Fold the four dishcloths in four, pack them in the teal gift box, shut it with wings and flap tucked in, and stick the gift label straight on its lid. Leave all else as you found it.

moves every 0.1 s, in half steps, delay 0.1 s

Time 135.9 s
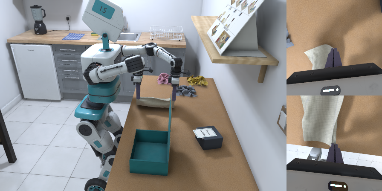C527 R496688610500600500491500400002e494600537 L557688604500600500491500400002e519619669

R500466500 L500466500
R500468500 L500466500
R500470500 L500470500
R500476500 L500478500e495484497
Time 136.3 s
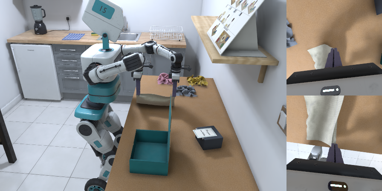C527 R496680610500600500491500400002e492597536 L557680604500600500491500400002e519615669

R500484500 L500484500e497488498
R500492500 L500492500e498494499
hold
hold
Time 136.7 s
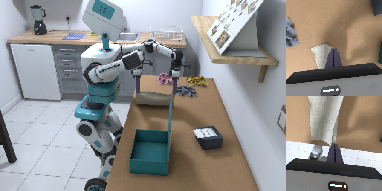C527 R496676610500600500491500400002e491595536 L557676604500600500491500400002e518613668

hold
R497510501 L496508500
R492518502e501498506 L492518502
R489524503 L491524504
